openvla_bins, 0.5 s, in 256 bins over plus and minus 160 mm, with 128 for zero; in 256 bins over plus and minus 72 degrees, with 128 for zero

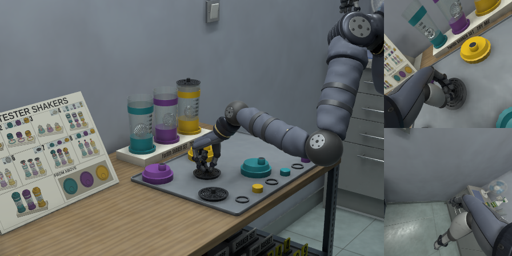R 569 -417 2185, 0 95 31, -22 -30 93, 96, tips 15 -12 123, 21 106 124, 4 106 125, -13 107 122, -28 104 102. L 46 122 1886, 0 95 32, 89 15 -44, 4, tips 15 -35 124, 24 -54 125, 6 -54 125, -10 -40 59, -21 -40 54. Base. Camera 738, 0 -95 -31

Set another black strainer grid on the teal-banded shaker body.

128 128 128 128 128 128 255 128 128 128 128 128 128 128 128 128 128 128 128 128 128 128 114 89 126 127 126 126 0 128 128 128 128 128 128 128 128 128 128 127 127 128 127 127 128 128 128
